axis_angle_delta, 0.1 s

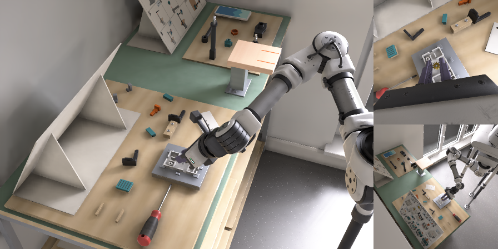R 671 -207 915, 53 -41 -74, -61 -79 0, 19. Base. Camera 678 620 1841, -2 -72 -70, -100 3 0

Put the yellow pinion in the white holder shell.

position: 0.1 -0.2 -0.3; rotation: -0.77 -0.27 0.58 0.2; gripper: 1.0
